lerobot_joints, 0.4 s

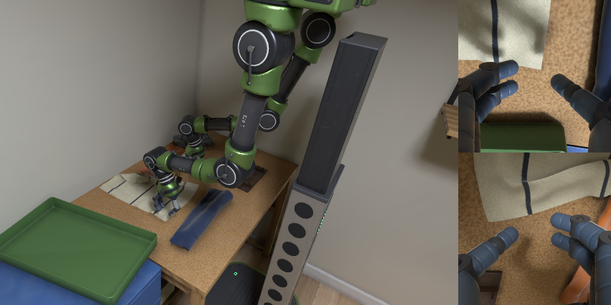R joints -24 10 70 1 -106 3, 461 -47 86, 22 9 -97, 90 36 23, 33, tips 0 -26 145, 12 25 146, -12 24 146. L joints -3 -2 79 2 -111 3, 384 206 61, 10 0 -100, -100 0 -10, 33, tips 0 26 146, 12 -25 147, -12 -25 147. Torso joints 838. Base. Camera -210 935 939, 37 -77 -52, -86 -50 13
{"right_j1.pos": -24.5, "right_j2.pos": 10.1, "right_j3.pos": 69.8, "right_j4.pos": 1.3, "right_j5.pos": -106.1, "right_j6.pos": 2.7, "right_grip.pos": 26, "right_thumb_x.pos": 0.0, "right_thumb_y.pos": -25.5, "right_thumb_z.pos": 145.4, "right_index_x.pos": 11.5, "right_index_y.pos": 24.6, "right_index_z.pos": 146.4, "right_middle_x.pos": -11.5, "right_middle_y.pos": 24.5, "right_middle_z.pos": 146.4, "left_j1.pos": -2.5, "left_j2.pos": -1.8, "left_j3.pos": 78.9, "left_j4.pos": 1.5, "left_j5.pos": -111.3, "left_j6.pos": 2.6, "left_grip.pos": 26, "left_thumb_x.pos": 0.0, "left_thumb_y.pos": 25.6, "left_thumb_z.pos": 145.7, "left_index_x.pos": 11.5, "left_index_y.pos": -24.8, "left_index_z.pos": 147.0, "left_middle_x.pos": -11.5, "left_middle_y.pos": -24.6, "left_middle_z.pos": 147.1, "t1.pos": 838.3, "forward.pos": 0.0, "left.pos": 0.0, "turn_left.pos": 0.0}

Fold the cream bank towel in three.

{"right_j1.pos": -26.0, "right_j2.pos": 13.5, "right_j3.pos": 57.4, "right_j4.pos": 6.7, "right_j5.pos": -107.0, "right_j6.pos": 10.6, "right_grip.pos": 26, "right_thumb_x.pos": 0.0, "right_thumb_y.pos": -25.4, "right_thumb_z.pos": 145.3, "right_index_x.pos": 11.5, "right_index_y.pos": 24.8, "right_index_z.pos": 146.7, "right_middle_x.pos": -11.5, "right_middle_y.pos": 25.1, "right_middle_z.pos": 146.3, "left_j1.pos": -4.2, "left_j2.pos": 1.6, "left_j3.pos": 71.8, "left_j4.pos": 2.8, "left_j5.pos": -110.7, "left_j6.pos": 4.3, "left_grip.pos": 26, "left_thumb_x.pos": 0.0, "left_thumb_y.pos": 25.1, "left_thumb_z.pos": 145.6, "left_index_x.pos": 11.5, "left_index_y.pos": -24.7, "left_index_z.pos": 147.1, "left_middle_x.pos": -11.5, "left_middle_y.pos": -24.5, "left_middle_z.pos": 147.2, "t1.pos": 838.3, "forward.pos": 0.1, "left.pos": -0.1, "turn_left.pos": 0.0}
